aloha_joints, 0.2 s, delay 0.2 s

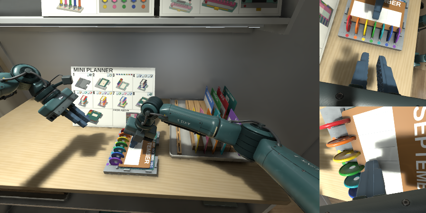R joints 67 14 -74 82 -107 73 73, 495 61 43, 8 41 -91, -15 -90 -42, 0. L joints 98 52 -101 79 -49 76 -77, 514 221 163, -7 -58 -81, -99 14 -1, 15. Torso joints 345. Base. Head -6 35. Camera 114 -11 490, 82 -9 -57, -11 -99 0
[1.717, 0.904, -1.767, 1.385, -0.858, 1.323, -1.347, 0.13, 1.163, 0.241, -1.286, 1.438, -1.869, 1.269, 1.268, 0.00, 0.345, 0.000, 0.000, 0.000, -0.105, 0.612]

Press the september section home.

[1.715, 0.899, -1.766, 1.374, -0.855, 1.328, -1.352, 0.13, 1.152, 0.232, -1.295, 1.419, -1.874, 1.256, 1.260, 0.00, 0.344, 0.000, 0.000, 0.000, -0.103, 0.612]
